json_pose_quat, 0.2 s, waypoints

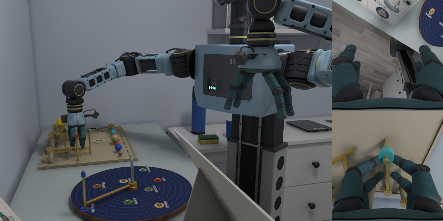R 408 -494 56, 0 0 -100, 37 93 0, 14, tips 19 -16 131, 19 15 131, -19 15 131, -19 -15 131. L 371 262 307, 0 0 -100, 0 -100 0, 112, tips 19 66 131, 19 -66 131, -19 -66 131, -19 66 131. Base. Camera 1007 615 448, -69 -70 -21, -71 70 0
{"right": {"position": [0.408, -0.494, 0.056], "rotation": [0.001, -0.188, -0.982, 0.000], "gripper": 0.014, "thumb": [0.019, -0.016, 0.131], "index": [0.019, 0.015, 0.131], "middle": [-0.019, 0.015, 0.131], "ring": [-0.019, -0.015, 0.131]}, "left": {"position": [0.371, 0.262, 0.307], "rotation": [0.001, -1.000, 0.000, 0.001], "gripper": 0.112, "thumb": [0.019, 0.066, 0.131], "index": [0.019, -0.066, 0.131], "middle": [-0.019, -0.066, 0.131], "ring": [-0.019, 0.066, 0.131]}, "base": [0.000, 0.000, 0.000]}

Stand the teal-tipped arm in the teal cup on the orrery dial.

{"right": {"position": [0.407, -0.494, 0.051], "index": [0.019, 0.014, 0.131], "middle": [-0.019, 0.014, 0.131]}}
